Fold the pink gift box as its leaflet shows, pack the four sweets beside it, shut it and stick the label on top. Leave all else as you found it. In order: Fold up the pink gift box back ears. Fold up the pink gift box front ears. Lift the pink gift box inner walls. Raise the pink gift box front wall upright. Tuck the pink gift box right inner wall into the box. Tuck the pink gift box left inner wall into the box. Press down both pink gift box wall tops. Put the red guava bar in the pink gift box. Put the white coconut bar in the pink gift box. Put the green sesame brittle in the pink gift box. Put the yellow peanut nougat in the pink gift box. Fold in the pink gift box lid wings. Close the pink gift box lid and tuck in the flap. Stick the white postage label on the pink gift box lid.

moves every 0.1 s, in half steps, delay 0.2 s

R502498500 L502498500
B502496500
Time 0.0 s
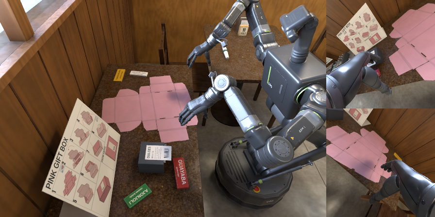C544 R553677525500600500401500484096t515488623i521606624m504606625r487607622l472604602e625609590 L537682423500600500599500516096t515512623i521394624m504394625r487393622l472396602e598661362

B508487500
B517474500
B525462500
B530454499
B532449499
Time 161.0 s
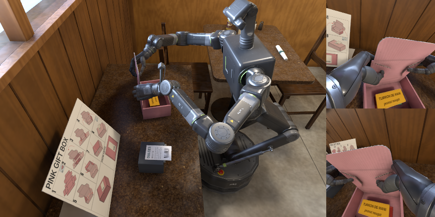C544 R467679504508561421401500490005t517541622i519561625m503562624r486564621l473566609e534675604 L473679473481562576597500524003t516456619i521439624m504438623r487435622l473433609e556666382

R509502508t502528485i501478490m501489494l500499500 L488498508500516500500i498520492r501506498l500503500
R509502506 L488498508500516500500
R509502504 L491500506500514500500
R510498502t499528485i493482492m501490495r502496499 L495500505
hold
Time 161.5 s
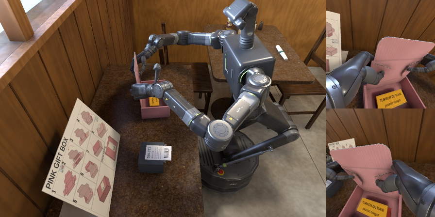C544 R468680506507561421400500491005t520541622i528561625m503561623r486562621l473565609e536675605 L471679474491562578599500511002t516457620i519440624m504439624r488440622l473439609e554663383

Lt505472484i502520491l500502500
Ri497478491m501490496l500499500
Rt501529485i498476490m501488496r500497499
hold
hold
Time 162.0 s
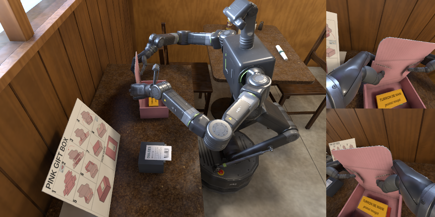C544 R469679506507561421400500491005t517541622i522562625m503561623r488561621l473565609e536675606 L470680474493562578600500509003t517458621i525440624m504440624r488440622l473439609e554663384

R504502499t501530483i496478490m501489495 Li495519492r500503499l499500500
Rt501527486i496481493m501491496
R498504500500504500500t499520491i498484494m501493497r500499500
R491504502500508500500t499512495i501489496m501495498 Li495520491l501501499
R495504503t500505499i500496499m500498500r500499500
R501504504t500501500i499501500m500501500r500501500
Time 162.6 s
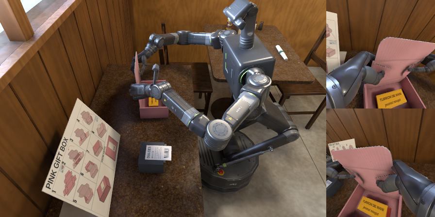C544 R468679506506561421400499492006t517540623i521561625m503560624r488560621l473564609e536675606 L470679474492562578600500509002t517457621i525440625m504440624r488439622l473439610e554663384

R503504507t500501499i499502500r500502500l500501500
R504502509t499502499i499500500r500501500
R504500519t499501499i499501500m500501500r500501500 Li499522490m501509496
R506498532t499499500i500503500m499503500r500503500l500504500
R506498544t499487500i500510499m499510500r500509500l500509500
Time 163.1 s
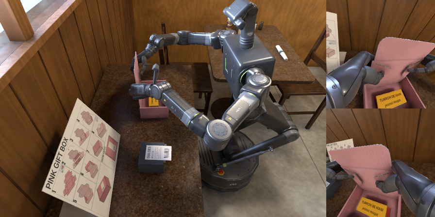C544 R468680507505562421400500494009t517538623i520563625m503562624r488562621l473565609e536675606 L470679474493562578600501509002t516457621i521440624m503439624r488439622l473439609e554663384

R504496552t499491501i500505500m500506501r500504500l500503500
R502496560t499485500i500508500m501508501r500507501l499506500
R501498565t499487500r500505501e532486535
R498498573t499492500i501502500m501502500r500504501 L502502502
R492492572502500500500t500498501i501501500m500501500r500503500l500503500
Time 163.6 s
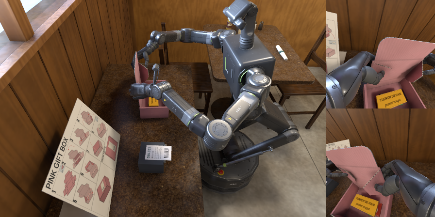C544 R469680520504562421400499494032t515524624i520572625m503571625r488570621l473572609e542675613 L470679474493562578600500509002t517457621i523440625m504439624r488439622l473439609e554663384

R472466548506500499500 L495504503500502500500
R451436519512500500500t500500501i500502500m500502500r500503500l500503500 L487504502
R440418496516500501500 L482506500500504498500
R439416490518500502500t500498500i500502500m500503500r500503500l500502500 L482506498i497523489r500502500l499500500
R441418476520500502500i500502500l500502500 L482506498500502500500
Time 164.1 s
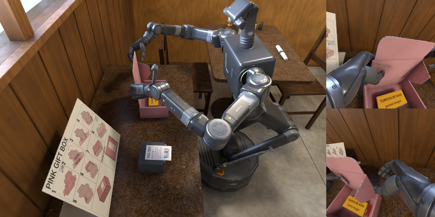C544 R461671532504566425400500494040t515519625i521574625m504574625r488574622l473577609e544670616 L469680475493562579600501508002t518457621i523440625m504440624r488440621l474440609e553664384

R444422462520500502500t500498499m500502500r500502500 L486504499498502500500
R450428445520502502500t500498500i500502500l500502500e441430415 L490504500498502500500
R455440430518502502500m500501500r500501500e450432411 L496504499t502474485i499523489m501507496r500505498l500501500
R468458416516502503500r500501500e459444410
R479476402516500503500e465458408 L502504500500500500500
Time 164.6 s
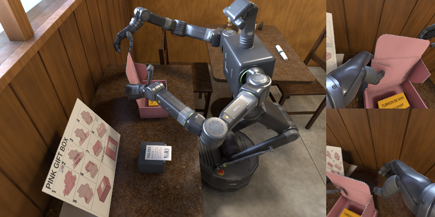C544 R446652523504578437400500494045t515516624i521577625m504577625r488577622l473580609e527655598 L465680474495562579600500505002t518456620i521439625m504441623r488442622l473439609e551664387

R490492396514500503500e474468413 Li504522490r500502500l500501500
R498504398512502502500
R504510399510502502500 Lt501474486r500501500
R510516400510500502500 Lt499474486i499523489r500498500
R513522403510500502500 L502502502
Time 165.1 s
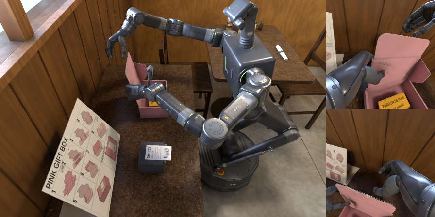C544 R442649498503585447400500494047t515516625i521577625m504577625r488578622l473580609e519644575 L465680474495561579600501505001t520456620i522439625m505441623r487443622l473441609e551664387

R521522412510500502500 L502504502
R535508446510500502500 Lt498475486m500506497r501504498
R548490485512502500500e504480501 L502506502
R556486505514500501500
R558494505514500501500 L500508502
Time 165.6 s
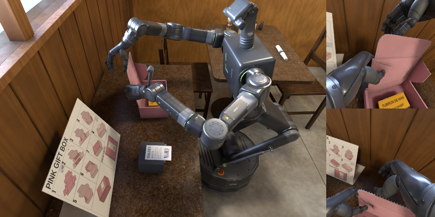C544 R447654478502590456400500494045t515517625i521577625m504577625r488578622l473580609e517642559 L465680474495561579600501505001t520456620i520439624m505441623r488443621l473441609e551664387

R556510503514500501500t500496500
R551520502514500501500t500494500 L496510501t498473485r500503499
R543532500514498501500
R535540501512498500500t501492500 L498508502
R524546501511500498500t500491500 L498506502
